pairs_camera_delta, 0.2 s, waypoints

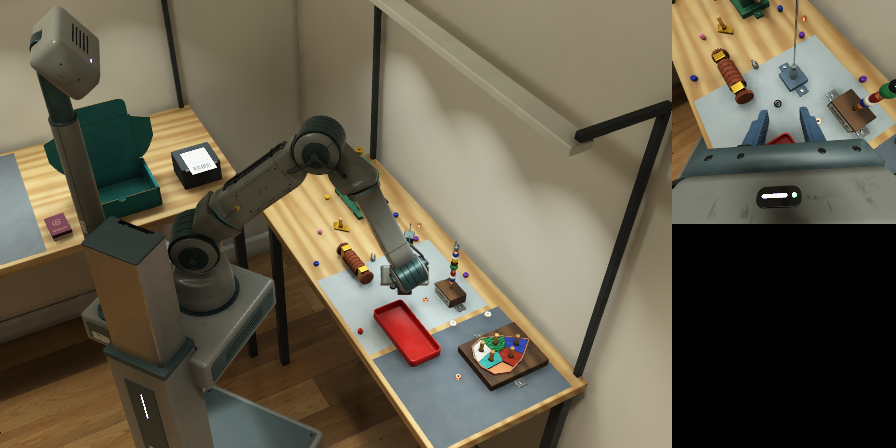R 162 133 1864, 1 12 99, 100 0 -1, 44. Base. Camera 1417, 0 -75 -66

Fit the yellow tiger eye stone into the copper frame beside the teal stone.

position x=-60 y=-51 z=+69 rotation rx=-0.1 ry=-3.3 rz=-3.1 | base forward=+0 left=+0 turn_left=+0.0
